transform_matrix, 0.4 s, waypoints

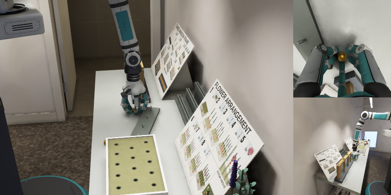R 498 -163 15, 0 0 -100, 25 97 0, 38, tips 0 -27 146, 26 -8 146, 16 22 146, -16 22 146, -25 -8 146. Base. Camera -77 -1439 784, 40 80 -45, 89 -45 -2
matrix: -0.967 0.254 0.000 0.498 0.254 0.967 -0.002 -0.163 0.000 -0.002 -1.000 0.015; gripper: 0.038; thumb: 0.000 -0.027 0.146; index: 0.026 -0.008 0.146; middle: 0.016 0.022 0.146; ring: -0.016 0.022 0.146; little: -0.025 -0.008 0.146
base: 0.000 0.000 0.000

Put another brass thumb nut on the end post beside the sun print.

matrix: -0.969 0.245 -0.001 0.498 0.245 0.969 -0.002 -0.162 0.000 -0.002 -1.000 0.013; gripper: 0.030; thumb: 0.000 -0.022 0.146; index: 0.022 -0.007 0.146; middle: 0.014 0.018 0.146; ring: -0.013 0.018 0.146; little: -0.021 -0.007 0.146
base: -0.001 0.000 0.000
